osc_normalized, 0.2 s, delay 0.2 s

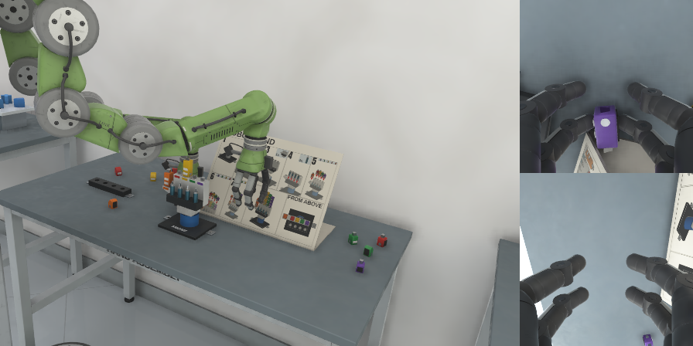R 514 -286 929, 0 0 -100, 92 39 0, 38, tips 19 -27 146, 18 27 147, -18 27 146, -18 -27 147. L 524 56 777, 0 1 -100, 78 63 0, 39, tips 18 27 147, 18 -27 147, -18 -18 146, -18 18 146. Base. Camera -215 -1173 1442, 61 71 -35, 78 -62 9

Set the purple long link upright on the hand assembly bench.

[0.000, 0.000, 0.000, 0.000, 0.000, 0.000, 0.40, 0.000, 0.000, 0.000, 0.000, 0.000, 0.000, 0.000, 0.000, 0.000, 0.000, 0.000, 0.000, -0.030, 0.050, 0.047, 0.000, 0.000, 0.000, 0.39, 0.000, 0.000, 0.000, 0.000, 0.000, 0.000, 0.000, 0.000, 0.000, 0.000, 0.000, 0.000, 0.000, 0.000, 0.000]
